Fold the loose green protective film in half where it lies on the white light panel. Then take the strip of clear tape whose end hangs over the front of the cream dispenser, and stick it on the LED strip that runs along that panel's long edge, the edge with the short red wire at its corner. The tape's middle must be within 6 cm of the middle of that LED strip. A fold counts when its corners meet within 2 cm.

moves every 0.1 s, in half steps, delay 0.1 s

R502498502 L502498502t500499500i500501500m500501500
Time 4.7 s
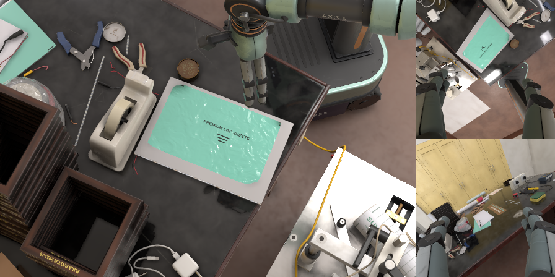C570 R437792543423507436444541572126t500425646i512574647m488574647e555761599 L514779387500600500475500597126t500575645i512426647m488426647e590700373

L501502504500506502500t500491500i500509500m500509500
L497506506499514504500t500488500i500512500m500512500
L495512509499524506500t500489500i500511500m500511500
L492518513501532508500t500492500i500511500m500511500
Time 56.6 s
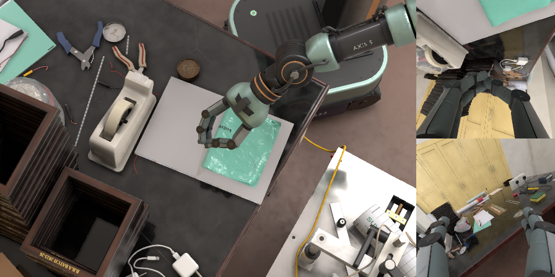C570 R437792543423507436444541572126t500425646i512574647m488574647e555761599 L499822365434564460560512421000t500506644i512496646m488495645e606750409

L529506466528474504500
L529506466528474504500
L528506466528472502500
L527504468526472504500
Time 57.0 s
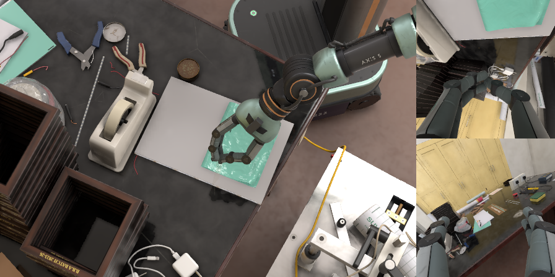C570 R437792543423507436444541572126t500425646i512574647m488574647e555761599 L505824358439570462573529437000t500506644i512496646m488495645e606744403

L525504469526472504500
L525506471524474504500
L520502477518478503500
L517502484512484502500
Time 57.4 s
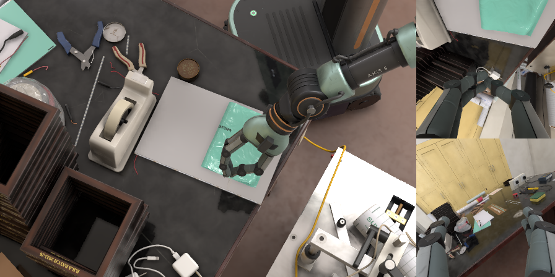C570 R437792543423507436444541572126t500425646i512574647m488574647e555761599 L510826351445575463582540459000t500506644i512496646m488495645e605740398

L509500493506492501500
hold
hold
hold
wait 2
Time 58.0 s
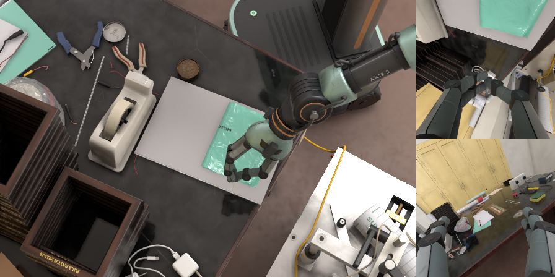C570 R437792543423507436444541572126t500425646i512574647m488574647e555761599 L511826350446576463584542465000t500506644i512496646m488495645e605739397

L501498504
hold
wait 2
L493514505
L483532507
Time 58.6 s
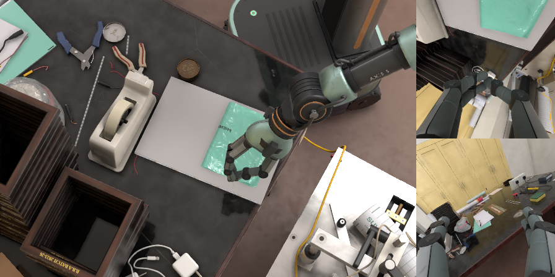C570 R437792543423507436444541572126t500425646i512574647m488574647e555761599 L511826350446576463584542465000t500506644i512496646m488495645e605739397

L470540514
L459538518
L456538522500500500500i500516491m500514493
L456538522
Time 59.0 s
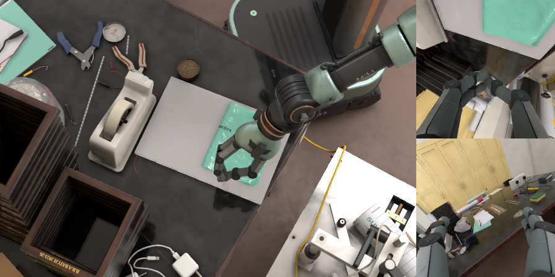C570 R437792543423507436444541572126t500425646i512574647m488574647e555761599 L506834352446576463584542465000t500505644i512496646m488495645e599749404

L457538520
L458538520
L461538518
L465536517
